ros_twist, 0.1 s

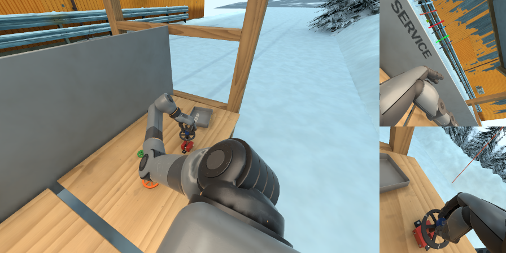R 397 -617 139, -1 1 -100, -89 -45 0, 17, tips 17 28 123, 25 61 125, 6 63 125, -14 42 56. L 533 319 628, 31 -95 9, -92 -27 30, 96, tips 17 13 122, 29 -106 123, 6 -107 125, -18 -107 121. Base. Head -62 41. Camera 90 -75 705, 36 -67 -65, -88 -47 0

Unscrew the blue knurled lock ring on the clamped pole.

right_twist: {linear: {x: 0.009, y: -0.001, z: -0.004}, angular: {x: 0.00, y: 0.00, z: 1.34}}
right_gripper: {position: 0.003}
right_thumb: {thumb_x: 0.000, thumb_y: 0.000, thumb_z: 0.000}
right_index: {index_x: 0.005, index_y: 0.009, index_z: 0.006}
right_middle: {middle_x: 0.000, middle_y: 0.000, middle_z: 0.000}
right_ring: {ring_x: 0.000, ring_y: 0.000, ring_z: 0.000}
left_twist: {linear: {x: 0.000, y: 0.000, z: 0.000}, angular: {x: 0.00, y: 0.00, z: 0.00}}
left_gripper: {position: 0.096}
left_thumb: {thumb_x: 0.000, thumb_y: 0.000, thumb_z: 0.000}
left_index: {index_x: 0.000, index_y: 0.000, index_z: 0.000}
left_middle: {middle_x: 0.000, middle_y: 0.000, middle_z: 0.000}
left_ring: {ring_x: 0.000, ring_y: 0.000, ring_z: 0.000}
cmd_vel: {linear: {x: 0.000, y: 0.000}, angular: {z: 0.00}}
head: {pan: 0.00, tilt: 0.00}
